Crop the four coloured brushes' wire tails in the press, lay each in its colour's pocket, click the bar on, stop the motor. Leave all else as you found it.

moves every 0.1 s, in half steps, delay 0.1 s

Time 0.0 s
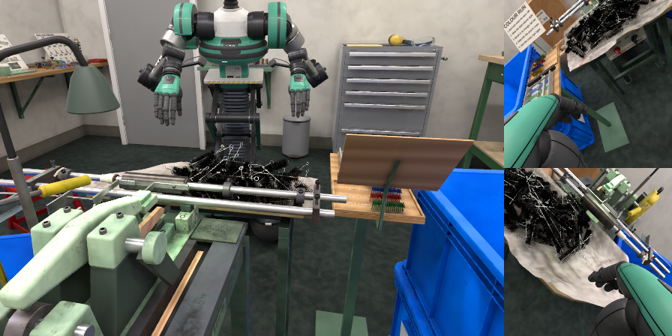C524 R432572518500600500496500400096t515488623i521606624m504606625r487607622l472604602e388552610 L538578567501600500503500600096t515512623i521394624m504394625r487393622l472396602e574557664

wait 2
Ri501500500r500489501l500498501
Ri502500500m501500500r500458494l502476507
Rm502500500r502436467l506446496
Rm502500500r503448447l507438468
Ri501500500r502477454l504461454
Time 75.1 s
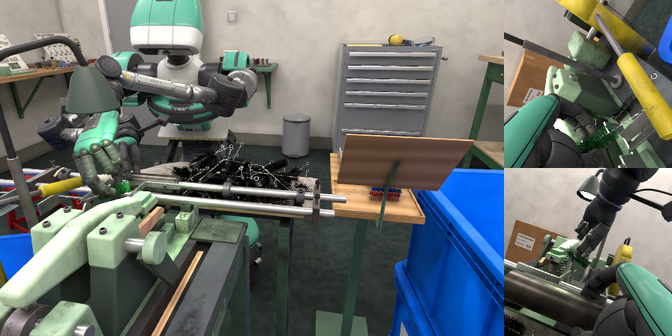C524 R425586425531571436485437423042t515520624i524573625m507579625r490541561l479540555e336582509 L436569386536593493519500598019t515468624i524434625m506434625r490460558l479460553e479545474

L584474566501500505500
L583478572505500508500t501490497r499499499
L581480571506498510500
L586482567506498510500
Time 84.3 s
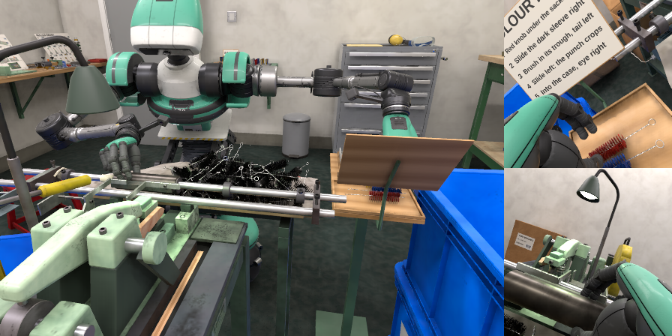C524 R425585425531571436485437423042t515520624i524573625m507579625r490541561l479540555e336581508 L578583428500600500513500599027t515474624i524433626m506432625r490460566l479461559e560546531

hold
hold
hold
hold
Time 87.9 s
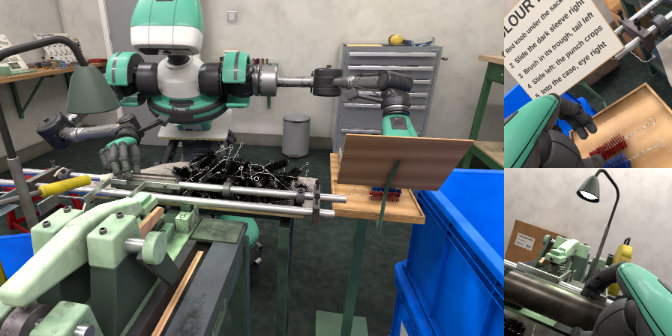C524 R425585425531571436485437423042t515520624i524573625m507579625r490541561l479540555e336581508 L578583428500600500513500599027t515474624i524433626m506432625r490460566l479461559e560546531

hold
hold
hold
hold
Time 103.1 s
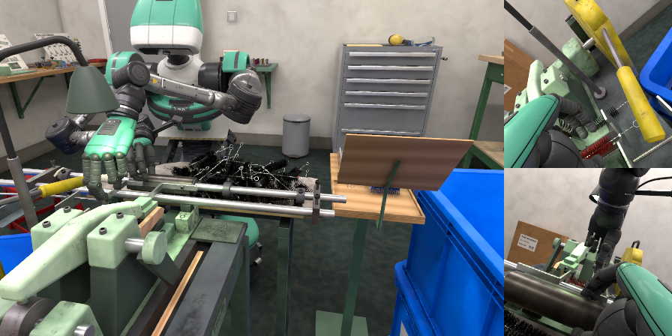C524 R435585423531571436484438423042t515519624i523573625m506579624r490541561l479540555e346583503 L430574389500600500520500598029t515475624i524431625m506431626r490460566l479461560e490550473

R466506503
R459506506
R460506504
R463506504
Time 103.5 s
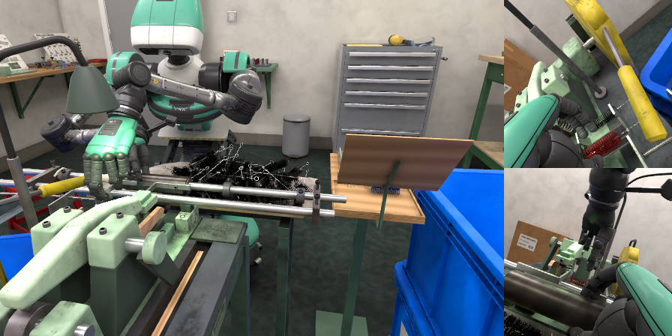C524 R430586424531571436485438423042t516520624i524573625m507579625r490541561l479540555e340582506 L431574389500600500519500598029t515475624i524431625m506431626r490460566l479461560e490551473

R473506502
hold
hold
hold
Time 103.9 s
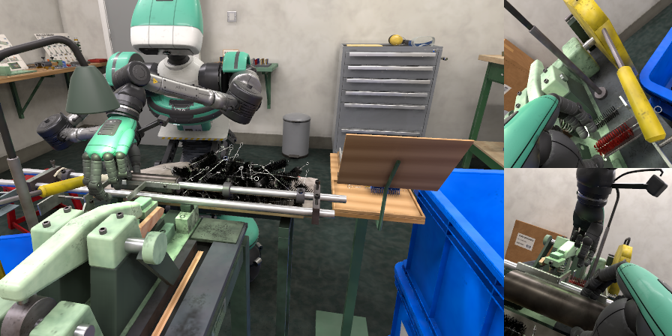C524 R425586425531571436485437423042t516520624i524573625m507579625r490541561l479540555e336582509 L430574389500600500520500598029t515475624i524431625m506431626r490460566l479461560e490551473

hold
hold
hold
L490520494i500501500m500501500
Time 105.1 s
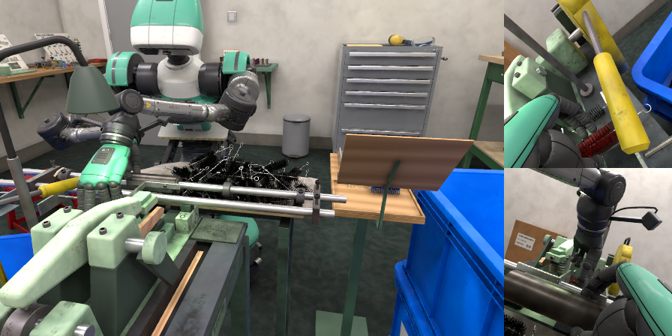C524 R425586425531571436485437423042t516520624i524573625m507579625r490541561l479540555e336582509 L426587386500600500520500598028t515475625i524432625m506432625r490460566l479461560e485555474

hold
hold
hold
hold
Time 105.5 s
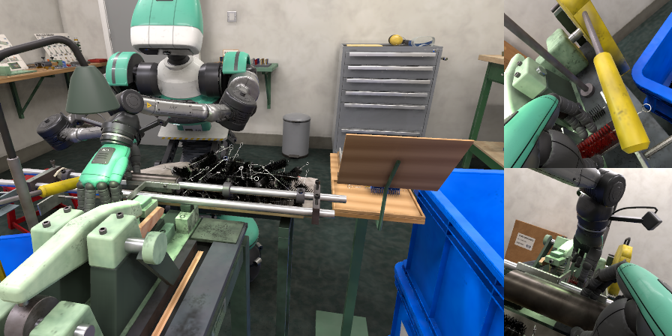C524 R425586425531571436485437423042t516520624i524573625m507579625r490541561l479540555e336582509 L426587386500600500519500598028t515475624i524431625m506432625r490460566l479461560e485555474

hold
hold
hold
Li500501500
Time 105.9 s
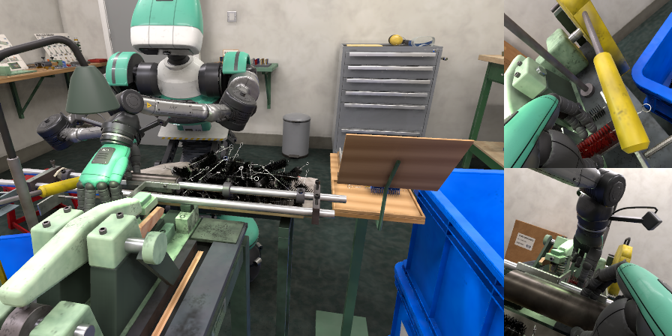C524 R425586425531571436485437423042t516520624i524573625m507579625r490541561l479540555e336582509 L426587386500600500519500598028t515475624i524431625m506432625r490460566l479461560e485555474

Lt500494500
Li499500500
Lt500499500i500501500
Lt500496498i500504499m500503499r500500499l500500499
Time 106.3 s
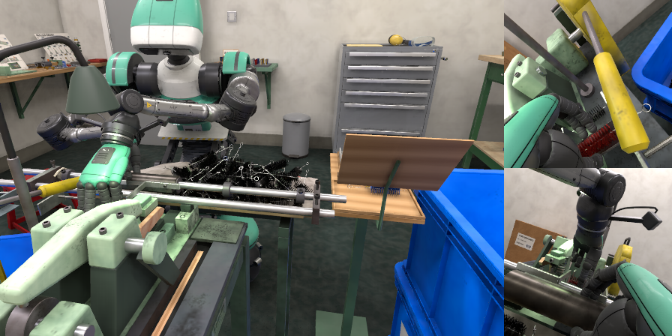C524 R425586425531571436485437423042t516520624i524573625m507579625r490541561l479540555e336582509 L426587386500600500519500598027t515473625i524431625m506431625r490460566l479461560e485555474

Lt501494498i500505499m500504499r500500497l500500497
Lt501493498m500505499l501500497
L501494498499500497500m500504499r500500497
L501478498500500493500r500500497l501499498
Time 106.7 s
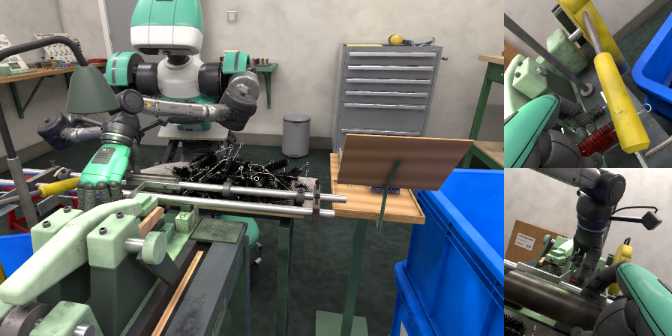C524 R425586425531571436485437423042t516520624i524573625m507579625r490541561l479540555e336582509 L426587386500600500519500598023t515471624i524433625m506433625r490460564l479461557e485555474

L501466498498500485500t500495499
L500462500494500475500t500494499i499503500r500500497l500500498
L503462499493500468500t500493498i499504499l500500498e467458501
L504462498493500465500t501492498i499505499m500504499r500500497l500500498e460456504
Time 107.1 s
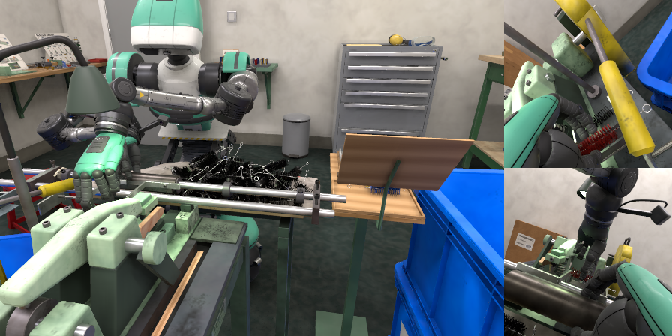C524 R425586425531571436485437423042t516520624i524573625m507579625r490541561l479540555e336582509 L427580386514599497519500598020t515469623i523434625m507434625r490460561l479460555e480548474

L523456497493500465500t501491498l500499498
L550446497494500471500i500505499r500499498l500499498
L574448509497500482500
L582458535i500506499m499505499r499499498l500499498
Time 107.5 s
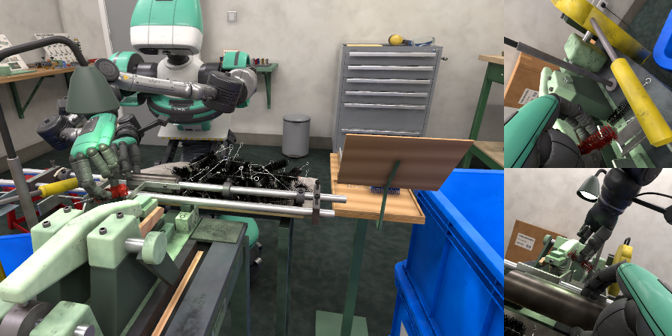C524 R425586425531571436485437423042t516520624i524573625m507579625r490541561l479540555e336582509 L433571386534594494519500598019t515468624i523435625m507435625r490460558l479459553e478543474

L584470559502500501500
L582476570503500507500e622512510
L582478574504500509500t501490497r500498499
L583480572504498509500
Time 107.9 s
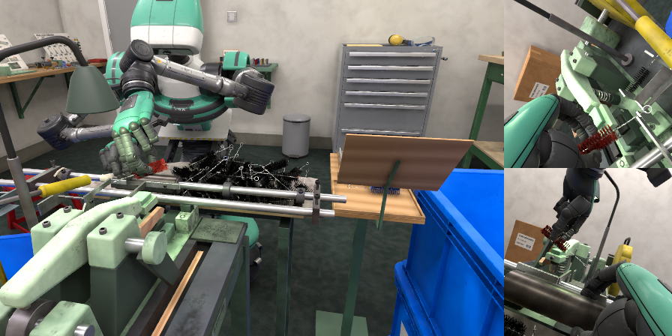C524 R425586425531571436485437423042t516520624i524573625m507579625r490541561l479540555e336582509 L453562398534594492520501598019t515469624i524435625m506435625r490459556l478459551e508545476

L588486564506498510500
L597492553506500510500
L603498543506500510500
L607500536506500510500e590508560
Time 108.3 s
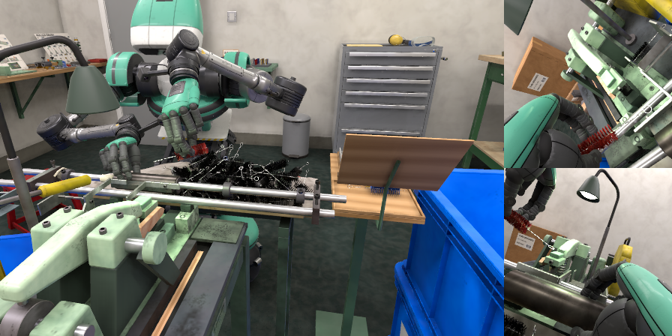C524 R425586425531571436485437423042t516520624i524573625m507579625r490541561l479540555e336582509 L469560410529596493519501598019t515469624i524435626m506435625r490457556l478458551e523548482

L606502533504500509500e584504566
L607502531504500509500e577502569
L607504531504500509500e572502575
L607502531504500509500e566496581
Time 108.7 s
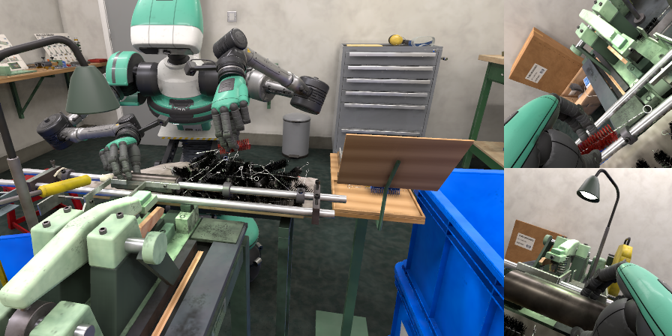C524 R425586425531571436485437423042t516520624i524573625m507580625r490541561l479540555e336582509 L494560419521598495520500598019t515469624i524435626m506435625r490457556l478458551e545550500

L607500531504500509500
L607502531504498509500
L607504531504498509500
L607502531504500509500
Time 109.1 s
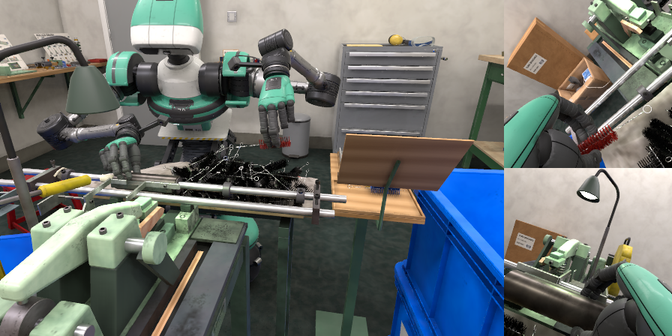C524 R425586425531571436485437423042t516520624i524573625m507579625r490541561l479540555e336582509 L517560426514599497519500598019t515469624i524435626m506435625r490457556l478458551e556548519

L604504536504500509500
L599508545502500508500
L594512556501500505500
L586518567501500505500e509466603
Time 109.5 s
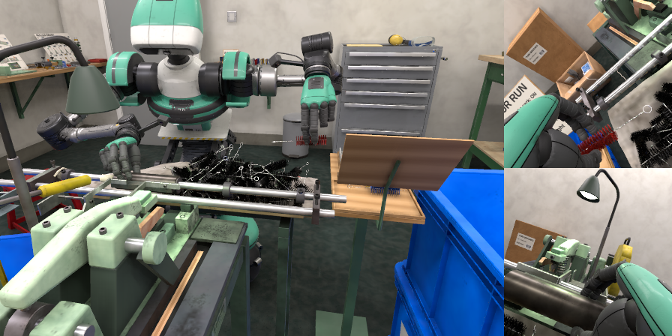C524 R425586425531571436485437423042t516520624i524573625m507579625r490541561l479540555e336582509 L538562436508600498520500598019t515469624i524435626m506435625r490457556l478458551e561541539

L577522574
L576522576502498504500
L576520576502498504500
L578520577501500505500
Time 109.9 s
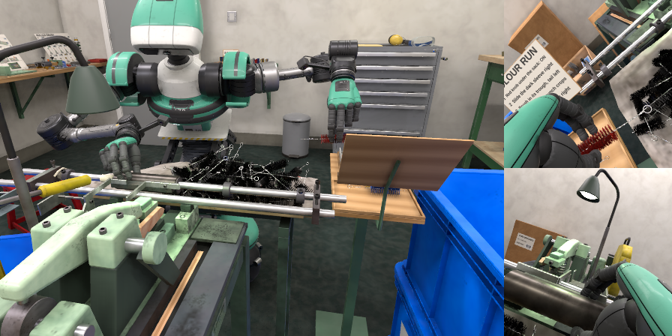C524 R425586425531571436485437423042t516520624i524573625m507579625r490541561l479540555e336582509 L553566450506600499519500598019t515469624i524435626m506435625r490457556l478458551e561536555

L578522577
L577522574502500504500
L576522576502498504500e484510551
L576522576502498504500
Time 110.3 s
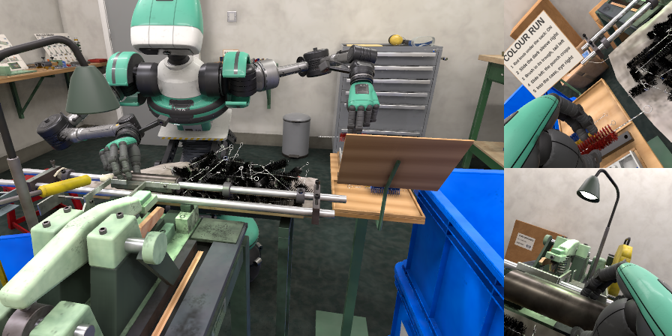C524 R425586425531571436485437423042t516520624i524573625m507579625r490541561l479540555e336582509 L571571468503600499519500598019t515469624i524435626m506435625r490457556l478458551e556535573

L574522575502500504500
L571526573
L561532566502500501500
L548540561
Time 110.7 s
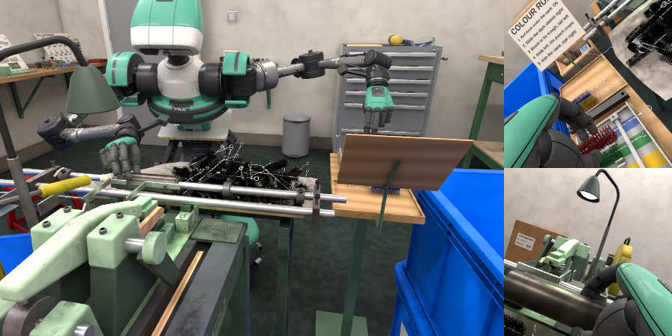C524 R425586425531571436485437423042t516520624i524573625m507579625r490541561l479540555e336582509 L585575483500600500519500598019t515469624i524435626m506435625r490457556l478458551e554537579

L535542551i499506498m500504499
L525540540
L515528525
L507512511
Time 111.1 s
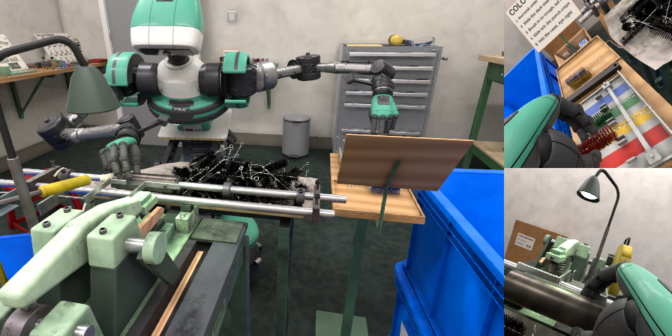C524 R425586425531571436485437423042t516520624i524573625m507579625r490541561l479540555e336582509 L593584494500600500519500598019t515469624i524435625m506435626r490457556l478458551e551539584

hold
hold
hold
hold
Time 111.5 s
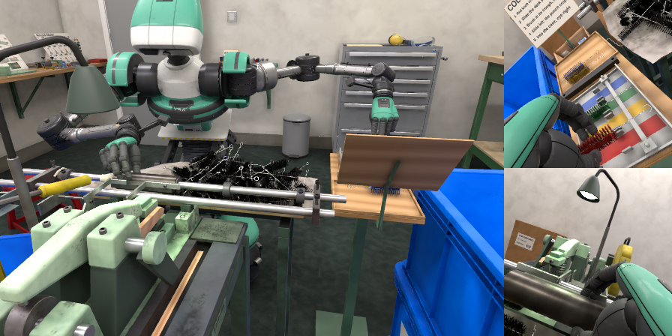C524 R425586425531571436485437423042t516520624i524573625m507579625r490541561l479540555e336582509 L594585496500600500518500598019t515469624i524435625m506435626r490457556l478458551e551540584

hold
L498498499
hold
hold
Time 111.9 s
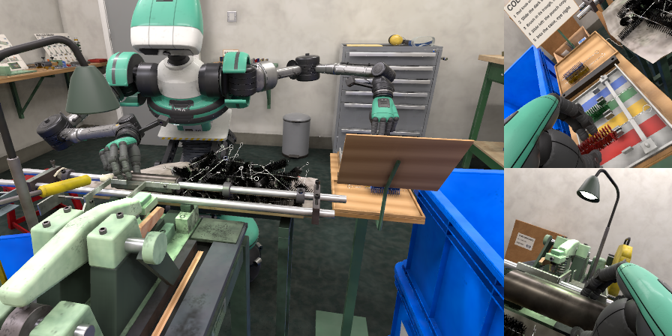C524 R425586425531571436485437423042t516520624i524573625m507579625r490541561l479540555e336582509 L594585496500600500519500598019t515469624i524435625m506435626r490457556l478458551e551540584

hold
hold
hold
hold
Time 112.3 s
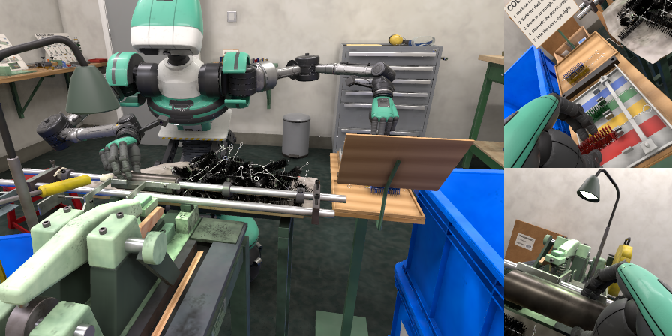C524 R425586425531571436485437423042t516520624i524573625m507579625r490541561l479540555e336582509 L594585496500600500519500598019t515469624i524435625m506435626r490457556l478458551e551540585

hold
hold
hold
L497514501499500502500
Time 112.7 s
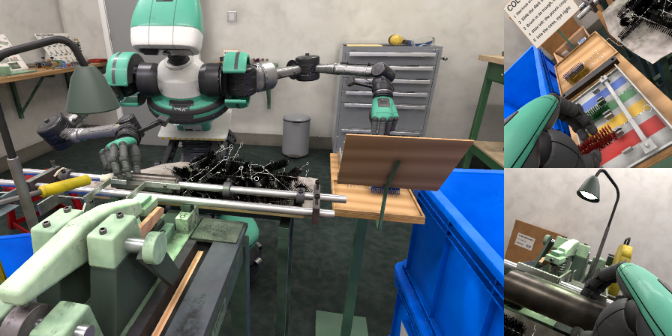C524 R425586425531571436485437423042t516520624i524573625m507579625r490541561l479540555e336582509 L594585496500600500518500598019t515469624i524435625m506435626r490457556l478458551e551540585

L496528502
L498532503
L499528502
L498524499
